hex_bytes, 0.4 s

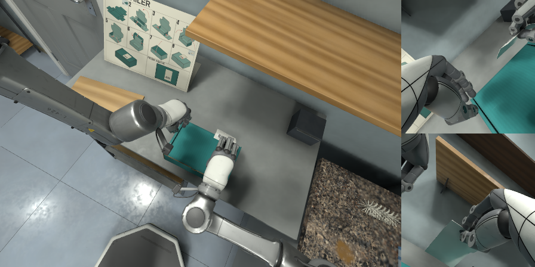R 143 554 212, 37 50 78, 22 -87 45, 0, tips 18 48 133, 25 59 135, 7 58 135, -11 52 130. L -3 577 275, 6 100 6, -65 8 -76, 13, tips 16 -36 134, 25 -65 135, 6 -65 135, -12 -66 132. Base. Camera 738, 11 91 40, 99 -12 0

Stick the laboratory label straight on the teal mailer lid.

928776773800800800FFF7F37F38008008008007F97EA7F6800800800800800800800800800DFD800800800800800800800800800800800800800800800
